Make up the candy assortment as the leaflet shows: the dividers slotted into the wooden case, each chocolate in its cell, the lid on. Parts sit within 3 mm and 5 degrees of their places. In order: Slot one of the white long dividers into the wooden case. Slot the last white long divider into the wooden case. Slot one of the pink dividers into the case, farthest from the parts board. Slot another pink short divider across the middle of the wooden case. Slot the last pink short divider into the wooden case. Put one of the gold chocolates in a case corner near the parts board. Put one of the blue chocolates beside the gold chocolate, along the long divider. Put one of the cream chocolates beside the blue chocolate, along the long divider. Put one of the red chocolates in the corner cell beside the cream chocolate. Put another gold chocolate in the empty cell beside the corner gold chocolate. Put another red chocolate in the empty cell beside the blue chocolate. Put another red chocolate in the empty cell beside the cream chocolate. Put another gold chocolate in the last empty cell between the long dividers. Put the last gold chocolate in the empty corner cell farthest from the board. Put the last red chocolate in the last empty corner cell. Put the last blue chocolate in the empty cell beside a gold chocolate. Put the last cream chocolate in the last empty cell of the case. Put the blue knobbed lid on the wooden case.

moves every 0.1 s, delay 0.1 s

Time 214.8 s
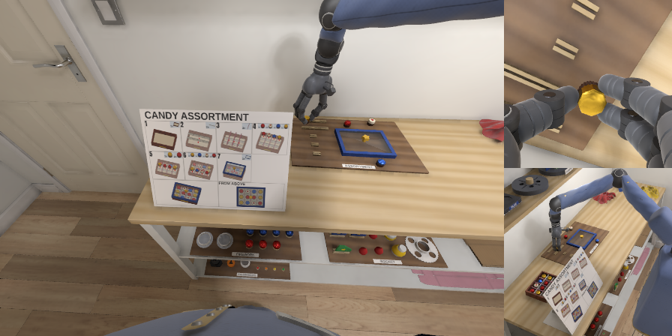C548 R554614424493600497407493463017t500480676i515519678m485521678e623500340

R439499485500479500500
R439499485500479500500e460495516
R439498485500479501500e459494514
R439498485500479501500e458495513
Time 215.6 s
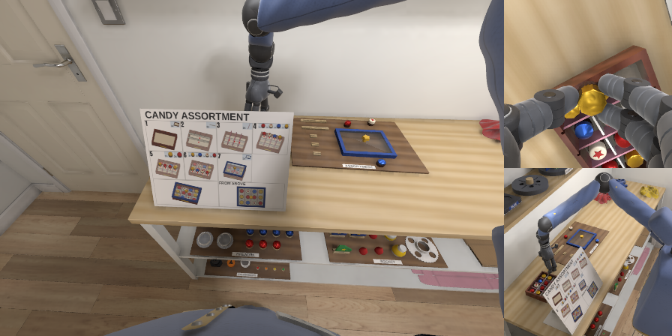C548 R501614411496600493448492415017t500480676i515519678m485521678e587494352

R439499485500479501500e449498506
R444499486500481501500e451499504
R452500488500483501500
R465504490500487501500
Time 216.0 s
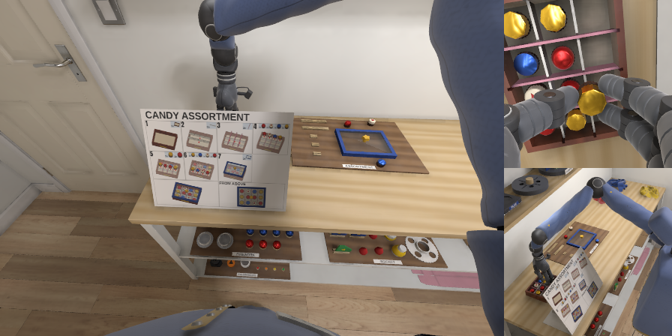C548 R476614406498600492477492403017t500480676i515519678m485521678e565491354

R477508494501491500500
R486510496501494500500
R493508498500497501500
R498504498500498501500
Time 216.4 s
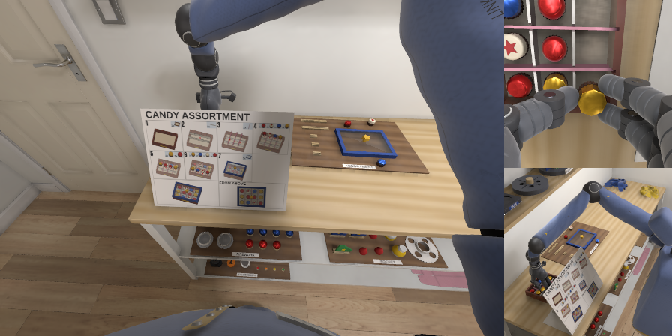C548 R465617403500600493493493401017t500480676i515519678m485521678e554492355

R500500499
hold
hold
hold
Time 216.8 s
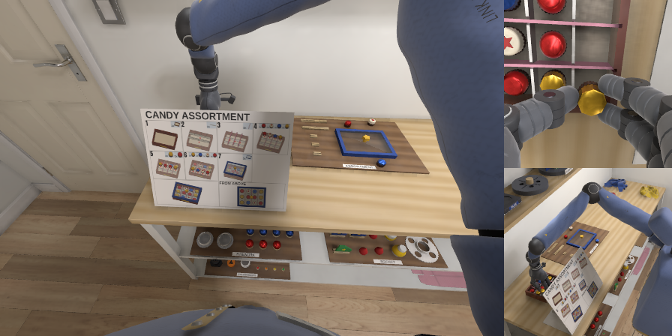C548 R464618403499600492494492400017t500480676i515519678m485521678e554493355

hold
hold
R500500499m500493497
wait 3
R499502499500498499500
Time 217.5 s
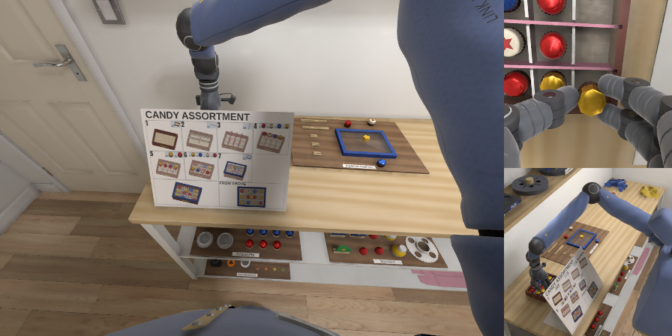C548 R464619403499600492494492400017t500480676i515519678m485520677e555494355

R500504500500496499500
R499505500
R500505500500499500500
R500504499
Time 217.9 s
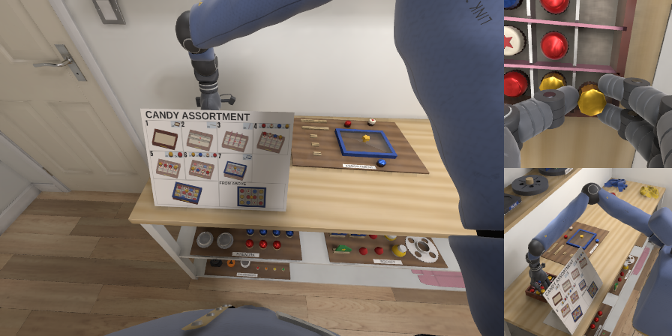C548 R465621403500600492498492400017t500480676i515519678m485520677e553494356

hold
R499500499
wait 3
Rt500504499i500496499m500497499
Rt500499500i500499500m500499500
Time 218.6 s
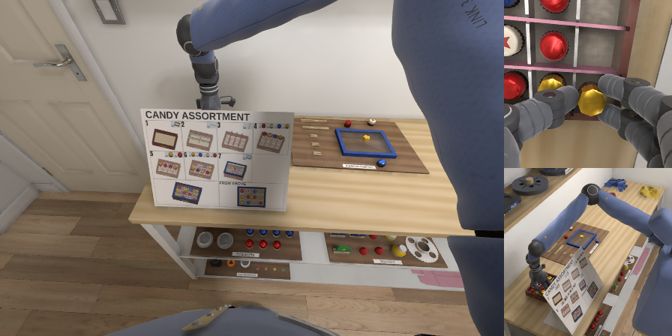C548 R465622403500600492498492400017t500480676i515519678m485520677e553495356

Rt500498500i500502500m500501500
Rt500498500i500503500m500502500
Ri500502500m500502500
hold
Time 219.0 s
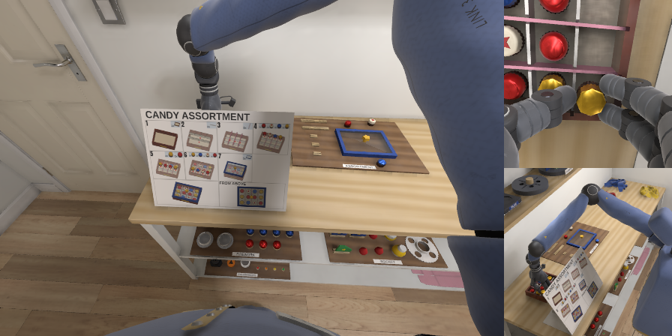C548 R465622403500600492498492400021t500477677i515521678m485522678e553495356

Rt500499500i500501500
Rm500499500
hold
Rm500500501
hold
R500494499t500495500i500505500m500505500
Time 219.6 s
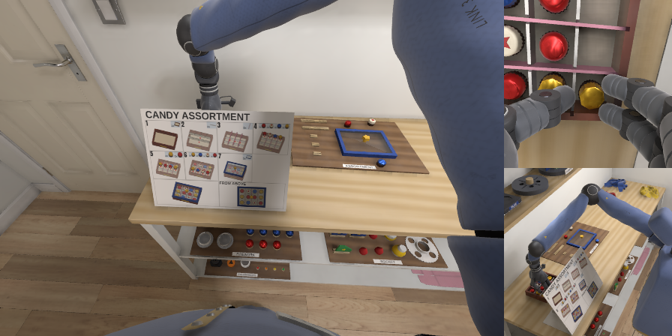C548 R465622403500600492498492400023t500476677i515522678m485522678e553495356

R501486499500501500500
R509482501500503500500
R523484505500506500500
R538490509500509500500e531496498
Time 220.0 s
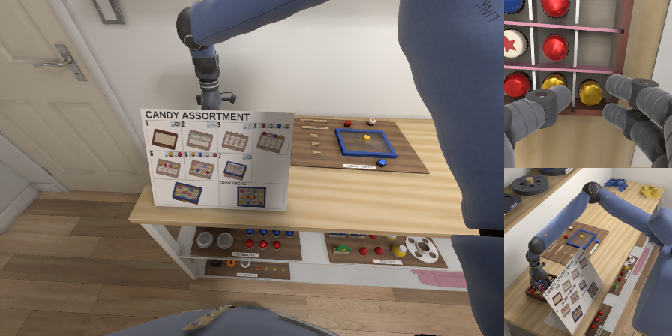C548 R467618403500600492496492400032t500472677i515527678m485526678e556493355

R551495512500512500500e540499498
R556498513500513500500e545503498
R557499513500513500500e544504497
R557499513500513499500
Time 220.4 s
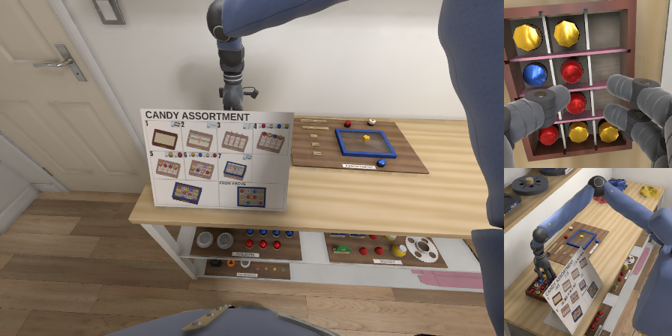C548 R487615408498600493480492402033t500471677i515527678m485527678e573491353

R556499513500513499500
R556499513500512499500
R556499513500512500500e537504491
R556499513500513500500
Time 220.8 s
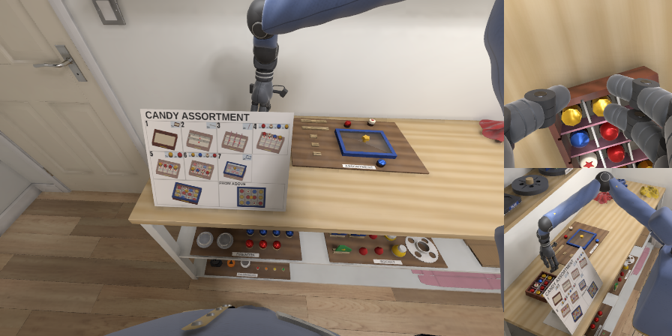C548 R512615414497600493461492408033t500471677i515527678m485527678e592493350

R556498513500513499500
R556498513500513499500
R556499513500513499500e530506490
R557499513500513499500e528506490
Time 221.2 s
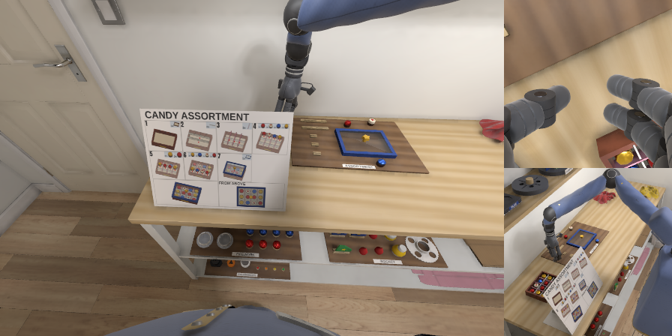C548 R537615420495600494444492418033t500471677i515527678m485527678e609494345

R556498513500512499500e526507490
R556499513500513500500e524508491
R556499513500513499500
R556498513501513499500
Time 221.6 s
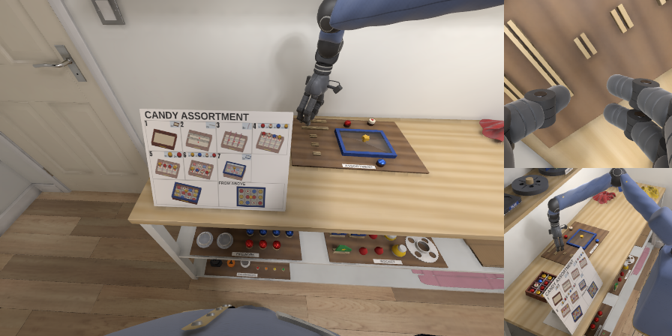C548 R562615426493600494429491430033t500471677i515527678m485527678e621496339

R556499513501513499500
R557499513500513499500e515509494
R556498513500512499500e511508496
R550498512501511499500e510509498
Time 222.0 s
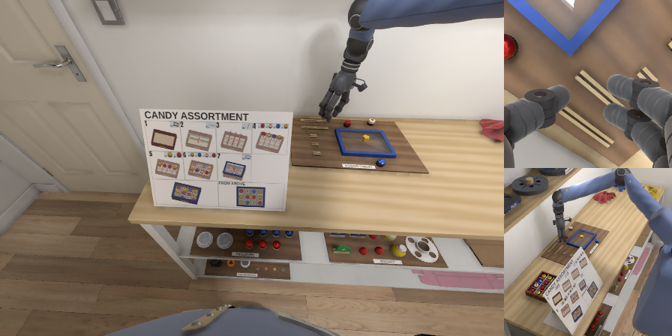C548 R587615432493600496416491446033t500471677i515527678m485527678e630500335

R543501510501510499500e508511500
R533505507500508499500e505512502
R521508505500506499500e503513503
R510508503501504499500e501511504
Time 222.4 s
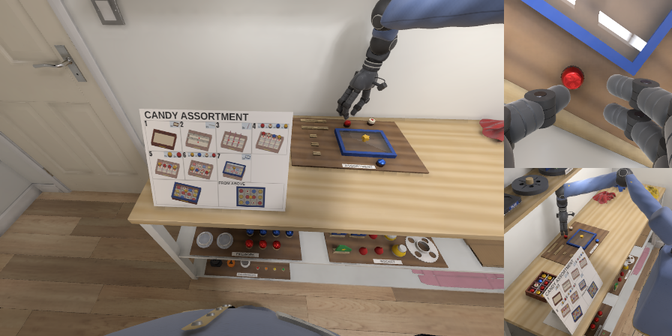C548 R607617437492600497409491459033t500471677i515527678m485527678e634503334

R503507500e500508504
R500503499500501500500
R499500499500501500500
hold
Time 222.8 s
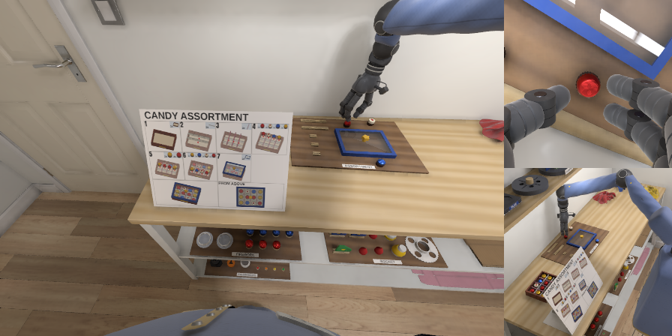C548 R610620438492600497408492463033t500471677i515527678m485527678e635505334

hold
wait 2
R498498499
R498497499
hold
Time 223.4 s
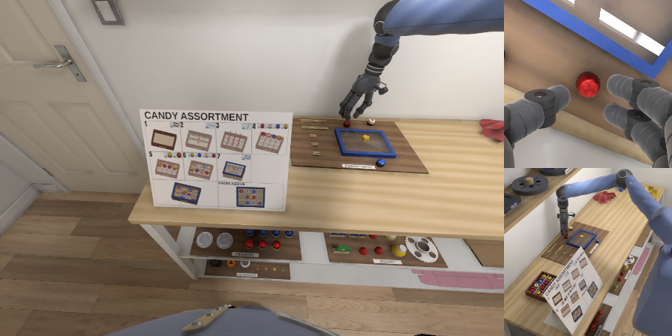C548 R610620438492600497407492463033t500471677i515527678m485527678e635506334

hold
hold
R498504499
R498510499
R499513499
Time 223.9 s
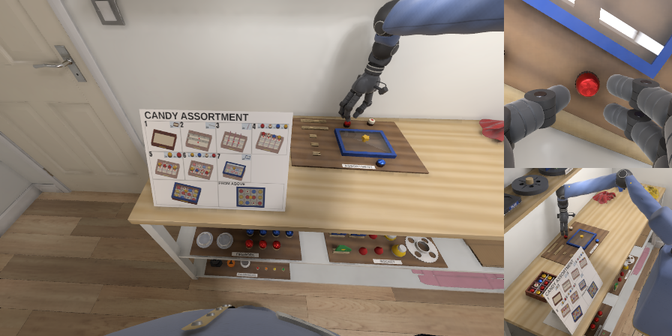C548 R610621438492600497407492463033t500471677i515527678m485527678e635506334

R499513499
R499510499
R499507499
R499503499
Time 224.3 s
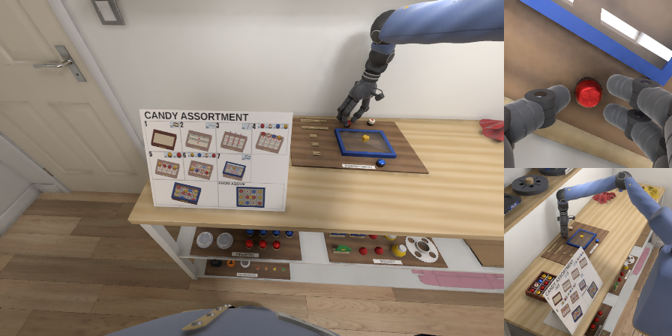C548 R610627438492600497407492463033t500471677i515527678m485527678e636509335

hold
R500499499
hold
hold
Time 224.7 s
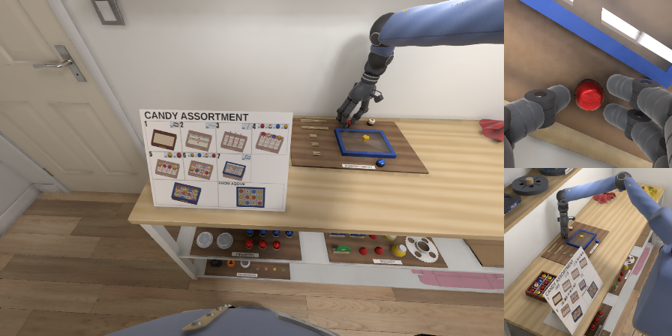C548 R610628438492600497407492463033t500471677i515527678m485527678e636510335

hold
Rt500506500i500494500m500495500
hold
Rt500506500i500494500m500495500
Rt500506500i500494500m500495500
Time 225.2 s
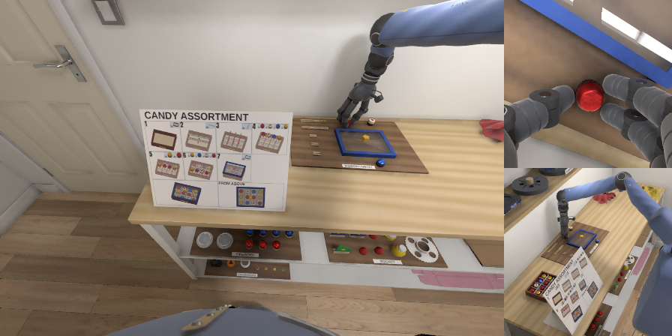C548 R610628438492600497407492463024t500476677i515522678m485523678e636510335

Rt500506500i500494500m500495500
Rt500501499i500499499m500495500
Rt500503498i500497498m500499499
Rt500507497i500494497m500497498
